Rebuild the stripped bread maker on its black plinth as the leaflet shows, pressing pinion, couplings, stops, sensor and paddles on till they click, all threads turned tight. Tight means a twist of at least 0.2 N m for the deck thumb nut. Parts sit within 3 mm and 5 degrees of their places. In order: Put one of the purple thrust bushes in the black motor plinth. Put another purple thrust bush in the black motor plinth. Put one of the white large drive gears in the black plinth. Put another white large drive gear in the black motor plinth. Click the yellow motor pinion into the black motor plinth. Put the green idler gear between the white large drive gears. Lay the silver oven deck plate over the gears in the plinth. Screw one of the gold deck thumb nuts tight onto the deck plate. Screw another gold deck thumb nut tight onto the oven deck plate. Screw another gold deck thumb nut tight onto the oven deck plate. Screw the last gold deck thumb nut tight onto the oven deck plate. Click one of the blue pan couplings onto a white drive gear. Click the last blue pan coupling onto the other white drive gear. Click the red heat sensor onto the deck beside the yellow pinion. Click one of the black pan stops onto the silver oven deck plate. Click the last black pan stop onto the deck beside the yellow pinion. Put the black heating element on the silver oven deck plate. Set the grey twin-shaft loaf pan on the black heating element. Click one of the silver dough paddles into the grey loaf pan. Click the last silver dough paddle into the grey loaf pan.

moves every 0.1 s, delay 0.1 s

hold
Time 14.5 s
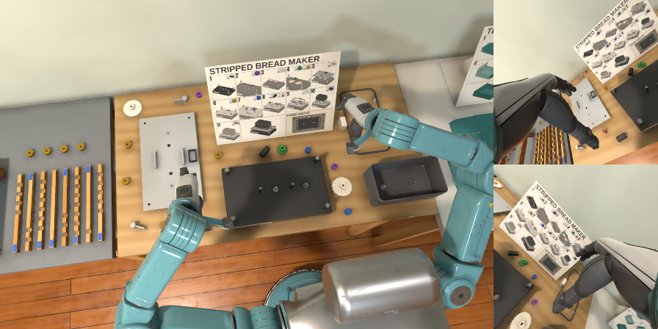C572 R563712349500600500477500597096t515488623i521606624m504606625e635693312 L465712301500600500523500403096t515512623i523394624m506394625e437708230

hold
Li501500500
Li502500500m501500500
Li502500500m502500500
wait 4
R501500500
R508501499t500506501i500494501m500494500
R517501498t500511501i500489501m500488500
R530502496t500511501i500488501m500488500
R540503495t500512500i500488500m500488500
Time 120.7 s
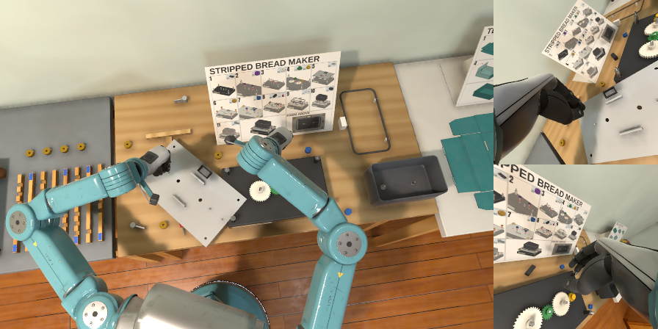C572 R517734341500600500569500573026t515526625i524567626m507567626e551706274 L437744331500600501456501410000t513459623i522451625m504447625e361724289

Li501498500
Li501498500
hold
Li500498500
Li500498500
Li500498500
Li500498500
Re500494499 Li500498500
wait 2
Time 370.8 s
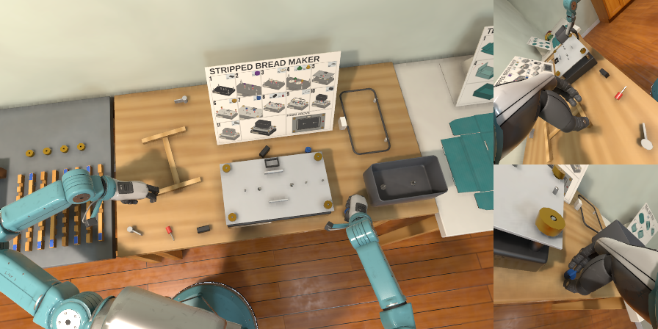C572 R581791308500600500537500593020t515528624i524562626m506564625e589733214 L419759311500600500403500475035t515478624i524428625m506428625e333720272

Rt500504500i500494499m500495500
Rt500499500i500499500m500495500
Rt500501500m500500499
Rt501509498i499496499m500498499
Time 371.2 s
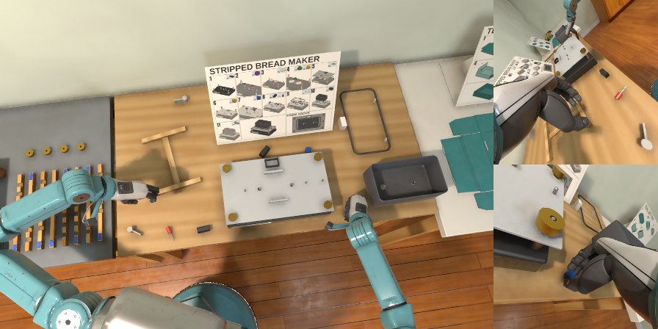C572 R582790308500600500537500593018t515527625i524560626m506560625e589733214 L419759311500600500403500475035t515478624i524428625m506428625e333720272

Rt501518495i499493497m500495497
Rt501516495
R500496500i498491497m500493497
R500488500t502514496
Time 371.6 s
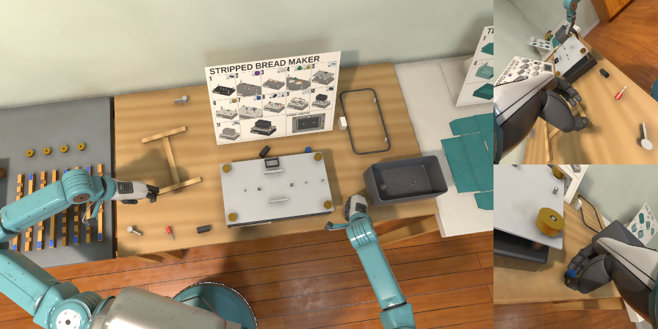C572 R581790308500600500537500593014t515531624i524560625m507560625e589733214 L419759311500600500403500475035t515478624i524428625m506428625e333720272

R500476500m499492497
R500464500
R501454500e501484500
R500449500
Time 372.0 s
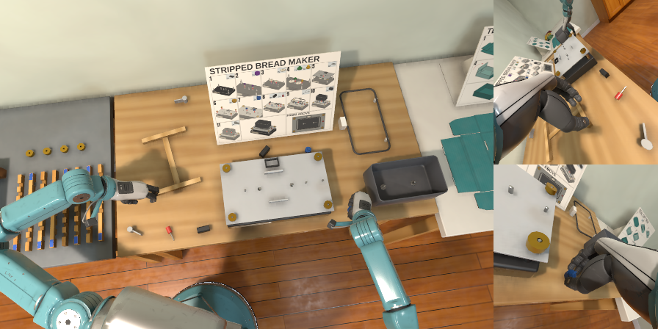C572 R582776308500600500537500593014t515530624i524559625m506559625e589729214 L419759311500600500403500475035t515478624i524428625m506428625e333720271

R494449502500502500500
R484454506500505500500t501515496m500494498 L500500500
R471466511499509500500
R459485515499512500500t501516495
